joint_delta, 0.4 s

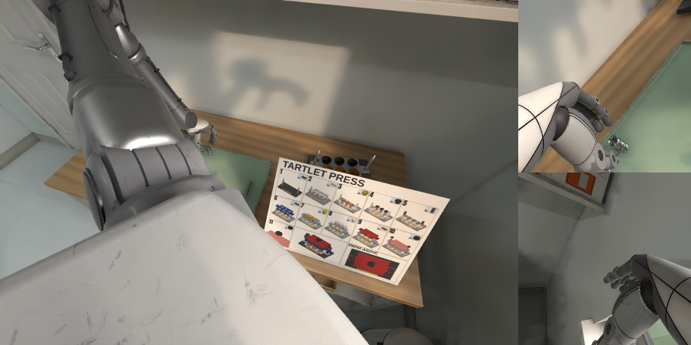R joints 84 70 -35 91 -102 101 -145, 611 -283 604, 0 0 -100, 100 0 0, 104, tips 9 -10 133, 25 112 135, 7 113 135, -11 113 131. L joints -26 108 -46 107 131 21 -18, 247 716 66, -1 0 -100, -94 -34 1, 36, tips 14 -24 134, 26 -77 136, 7 -77 135, -11 -43 72. Torso joints 819. Base. Head 58 53. Camera 94 64 709, 32 51 -80, 84 -54 0

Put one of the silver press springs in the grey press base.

R499500500500500499499500 L517459501472517485458476t502487501i500512500m500513500r500500500 B500500500
